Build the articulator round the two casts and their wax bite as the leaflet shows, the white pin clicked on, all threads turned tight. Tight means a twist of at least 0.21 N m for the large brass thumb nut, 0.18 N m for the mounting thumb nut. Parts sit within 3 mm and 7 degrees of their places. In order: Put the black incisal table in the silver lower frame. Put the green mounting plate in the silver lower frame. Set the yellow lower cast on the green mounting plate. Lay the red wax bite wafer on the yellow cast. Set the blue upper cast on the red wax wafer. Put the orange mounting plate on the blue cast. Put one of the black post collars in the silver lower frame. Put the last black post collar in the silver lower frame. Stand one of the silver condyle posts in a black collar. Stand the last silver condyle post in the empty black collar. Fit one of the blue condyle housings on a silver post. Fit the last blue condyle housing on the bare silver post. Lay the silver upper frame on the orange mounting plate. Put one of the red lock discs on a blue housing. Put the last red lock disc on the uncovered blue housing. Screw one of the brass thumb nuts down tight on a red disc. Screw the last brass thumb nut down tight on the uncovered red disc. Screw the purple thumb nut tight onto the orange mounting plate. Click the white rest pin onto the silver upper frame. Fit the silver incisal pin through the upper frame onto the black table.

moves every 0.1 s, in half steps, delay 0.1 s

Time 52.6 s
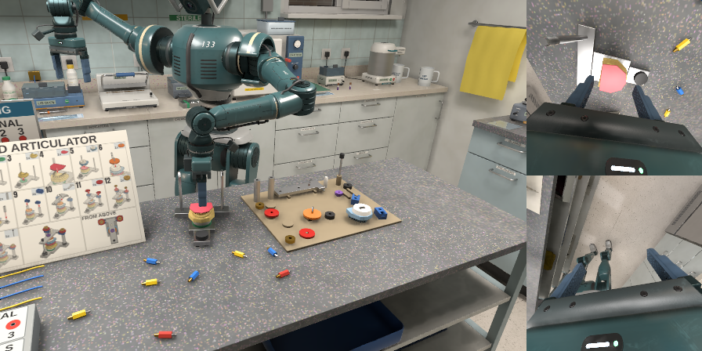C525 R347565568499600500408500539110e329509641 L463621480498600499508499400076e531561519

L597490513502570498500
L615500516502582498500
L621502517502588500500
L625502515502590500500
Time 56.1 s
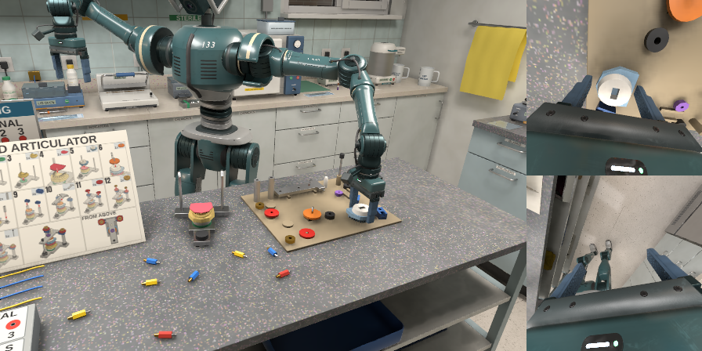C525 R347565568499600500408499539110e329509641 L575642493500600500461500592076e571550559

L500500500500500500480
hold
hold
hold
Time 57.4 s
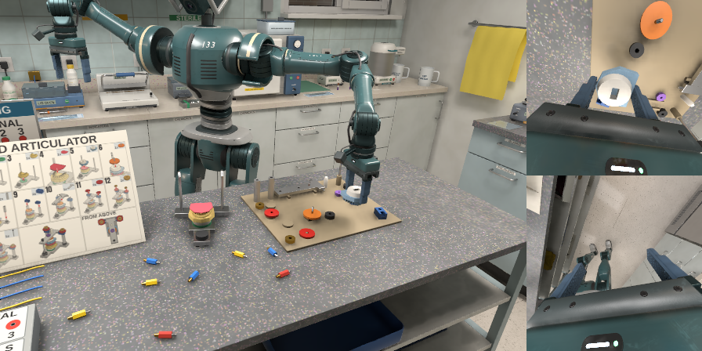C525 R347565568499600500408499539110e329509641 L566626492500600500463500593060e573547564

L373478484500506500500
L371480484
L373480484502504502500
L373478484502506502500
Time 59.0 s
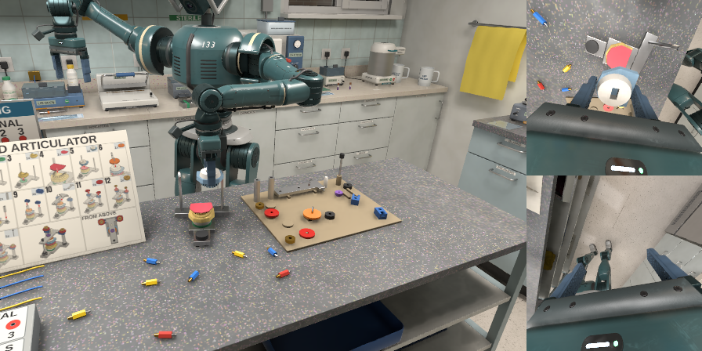C525 R347565568499600500408499539110e329509641 L465609480500600500477500597060e530556518

L484560500
L496556499e492514499
L500540500
L500520500
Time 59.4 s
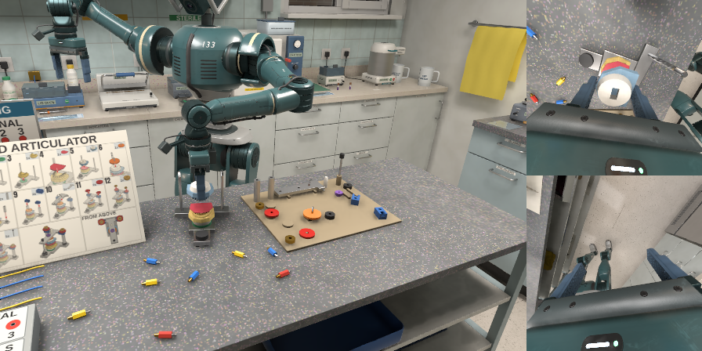C525 R347565568499600500408499539110e329509641 L460620480500600500477500597060e525560517

hold
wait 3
L500500500
L500504498
L502508498
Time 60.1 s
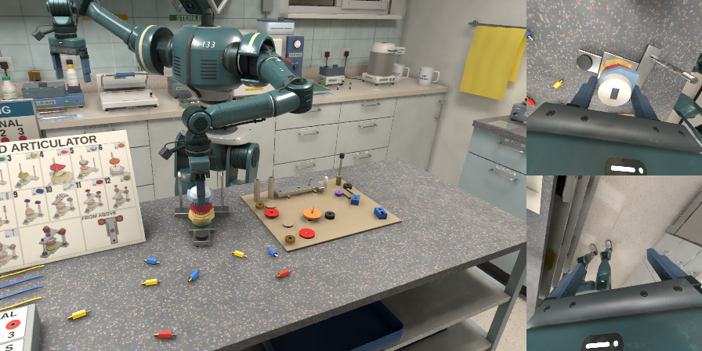C525 R347565568499600500408500539110e329509641 L460623480500600500477500597060e525561517

L502510500502502498500
L502508500
L500508500
L500508500
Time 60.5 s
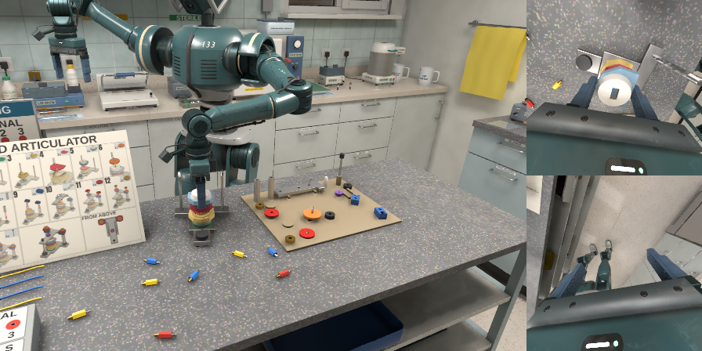C525 R347565568499600500408500539110e329509641 L460625479501600501478499598060e525562517

L500508500
L500506498
hold
hold
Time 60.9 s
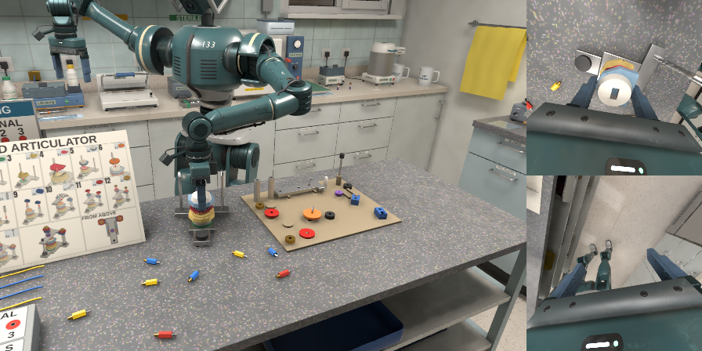C525 R347565568499600500408500539110e329509641 L460626479501600501478500598060e525562517

hold
hold
L500500500500498500512
hold
L500500502500500500500
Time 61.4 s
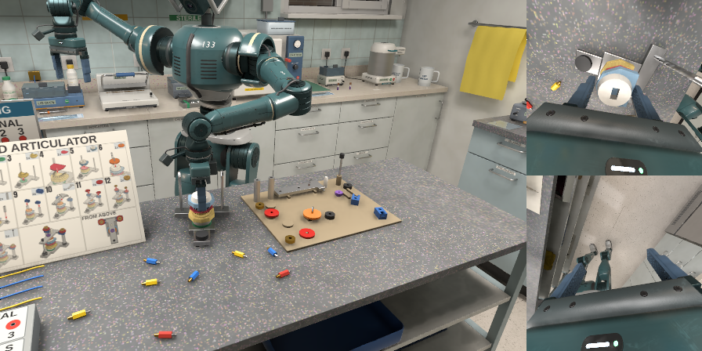C525 R347565568499600500408500539110e329509641 L460626479501600500477500597070e525562517

hold
L500500500
hold
hold
L500462500
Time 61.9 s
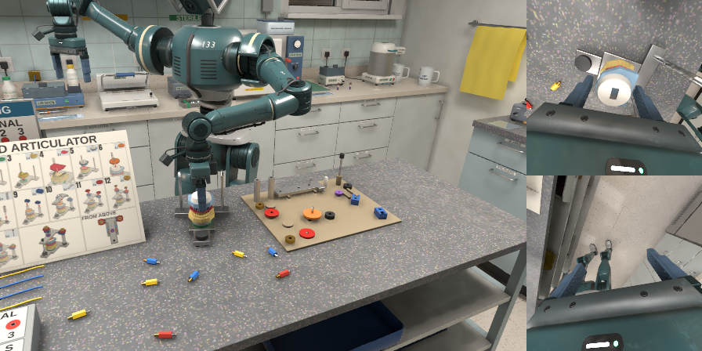C525 R347565568499600500408499539110e329509641 L460626479501600501477500597072e525562517

L500426500
L508414501
L522430503500498500497
L547456507500496500500
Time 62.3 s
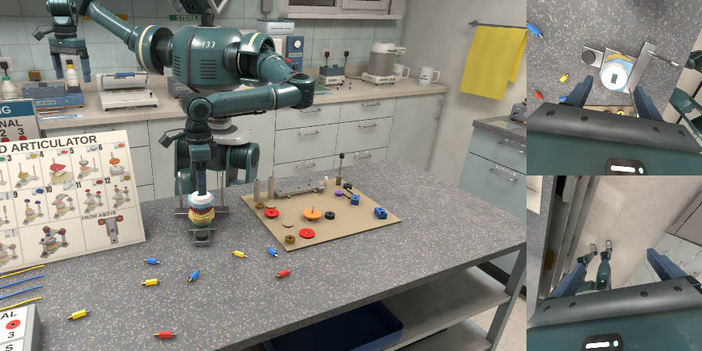C525 R347565568499600500408500539110e329509641 L462611480500600500477500597069e528556517

L575484514500494500500
L602506518500492500500
L622520523500490500500
L632528525502490500500
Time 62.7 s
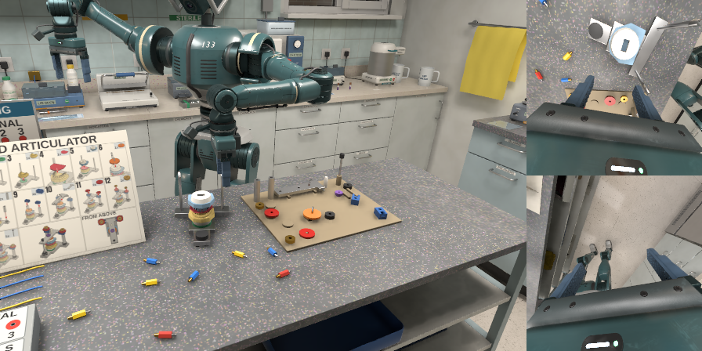C525 R347565568499600500408500539110e329509641 L479610482500600500473500596069e539555523

L635528527502490500500
L635528527500490500500
L634526525500490498500
L632526525500490498500
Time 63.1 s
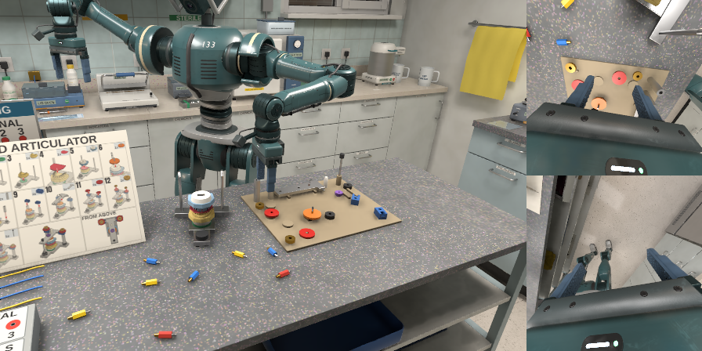C525 R347565568499600500408500539110e329509641 L507616488500600500465500594069e559554539

L628528524500490500500
L612530522500492500500
L591536516500494500500
L559552511500496500500
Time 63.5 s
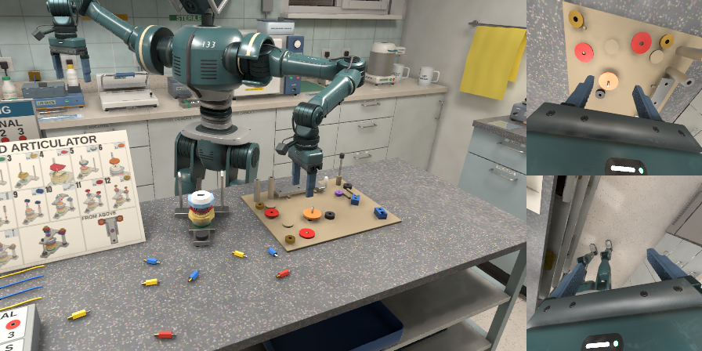C525 R347565568499600500408500539110e329509641 L532622492500600500459500591069e569550554

L533566507
L514560502
L504544501
L500524500
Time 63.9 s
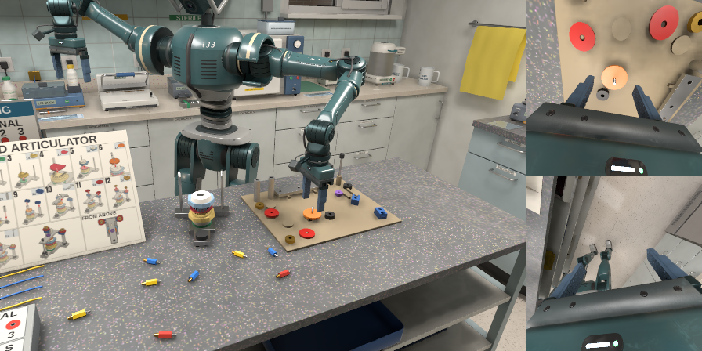C525 R347565568499600500408500539110e329509641 L539635493500600500458500591069e570550556

hold
L500500500
hold
hold
L500522500500498500500
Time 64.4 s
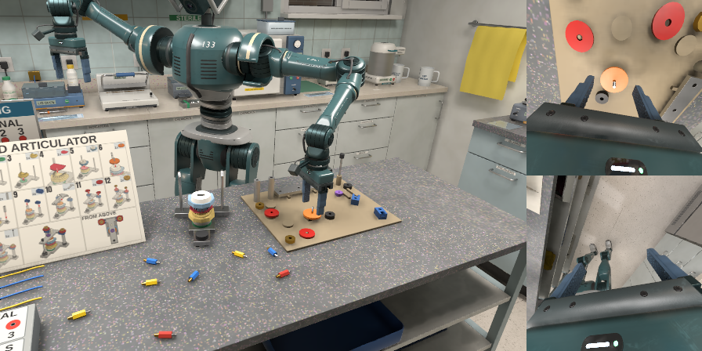C525 R347565568499600500408500539110e329509641 L539637493500600500458500591069e570551555

L500542502
L500534502500498498500
hold
L500500500
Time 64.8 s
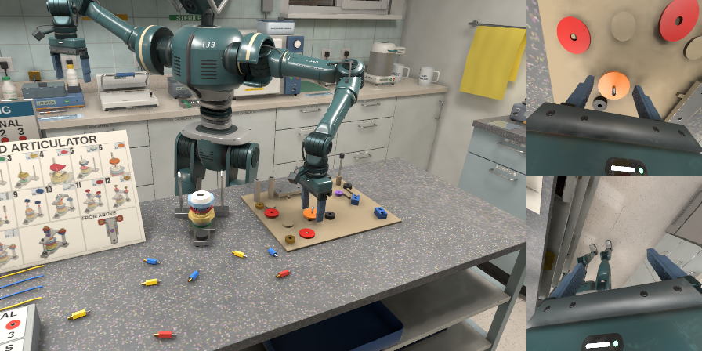C525 R347565568499600500408499539110e329509641 L539643493500600500457500590069e569552553

hold
L502500500500500500460
L500500500500500500460
L500500500500500500460
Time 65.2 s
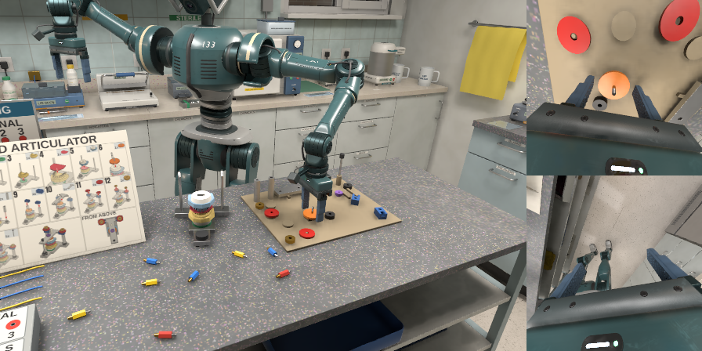C525 R347565568499600500408499539110e329509641 L539643494500600500457500590065e569552553

L500500500500500500460
L500500500500500500460
L500500500500500500490
L500500500500500500490
L500500500500500500490
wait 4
L498464500
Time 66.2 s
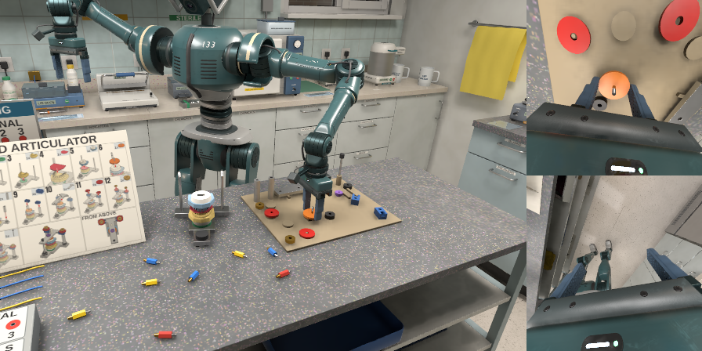C525 R347565568499600500408500539110e329509641 L539643494500600500457500590052e569552553

L490428496
L471418493500502500500
L445430491500504500500
L413442484500506500500
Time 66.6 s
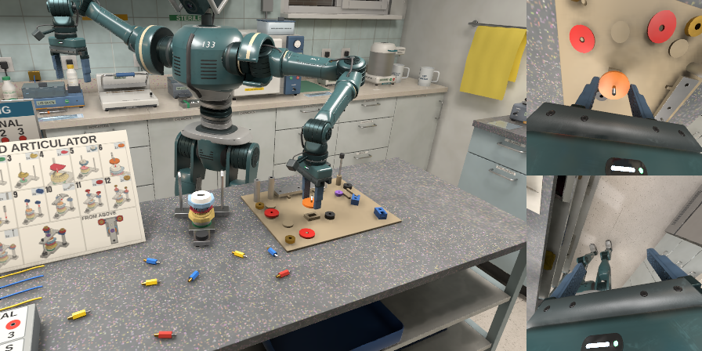C525 R347565568499600500408500539110e329509641 L536631493500600500457501590052e570550556

L390450479500508500500
L378454477502510500500e458514431
L374454476500510502500e447510425
L372454474500510502500e439506424
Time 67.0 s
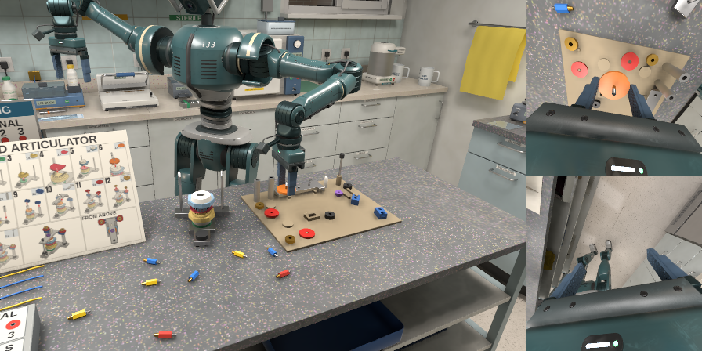C525 R347565568499600500408499539110e329509641 L515620490500600500463500593052e564553546

L374456476500510500500
L372454476500510500500
L374454476500510502500
L384456478500508502500
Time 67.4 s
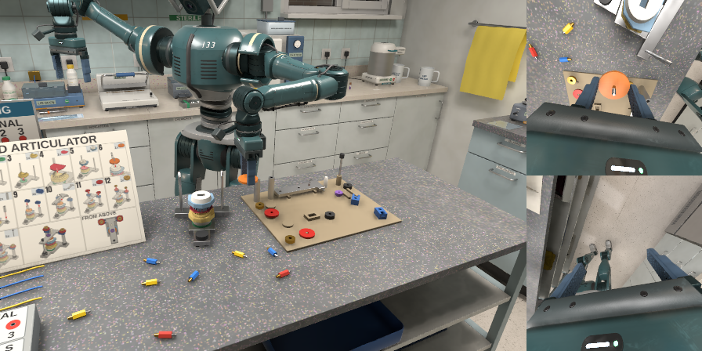C525 R347565568499600500408499539110e329509641 L488609485500600500470501595052e549554529

L396464482500508500500
L415482485500506500500
L433504488498506502500
L459534492
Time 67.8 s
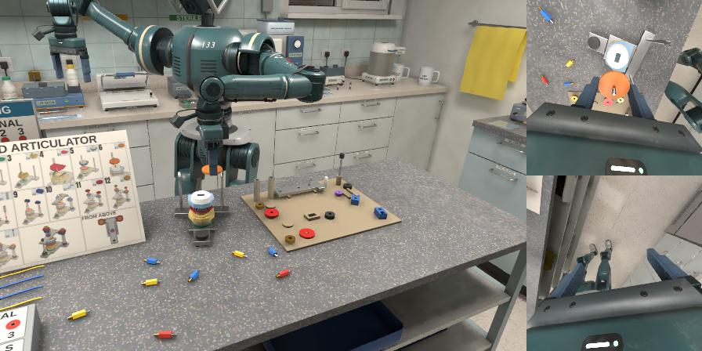C525 R347565568499600500408499539110e329509641 L466602481500600500475500597052e531554519

L480556497
L494556499500500500500
L498544502
L500524500
